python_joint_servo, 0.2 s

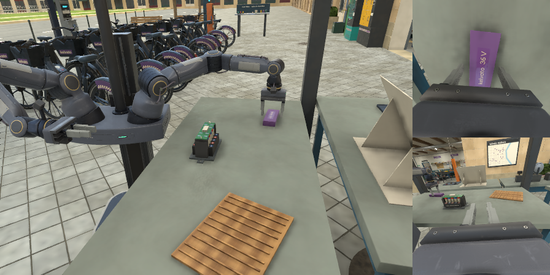R joints 23 53 37 110 73 41 28, 459 66 175, 12 99 -4, 99 -12 0, 25. L joints -51 -66 -83 64 -81 89 -82, 8 751 34, 0 0 -100, -33 -94 0, 80. Torso joints 519. Base. Camera 1221 464 529, -89 -3 -45, -1 100 -4
right.servo_j([0.408, 0.927, 0.637, 1.911, 1.279, 0.713, 0.490])
right.gripper.move(0.025)
left.servo_j([-0.882, -1.155, -1.445, 1.116, -1.408, 1.545, -1.428])
left.gripper.move(0.080)
torso.move(0.519)
base.move(0.000, 0.000, 0.000)

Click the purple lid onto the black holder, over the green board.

left.servo_j([-0.884, -1.174, -1.460, 1.125, -1.419, 1.522, -1.422])
left.gripper.move(0.070)
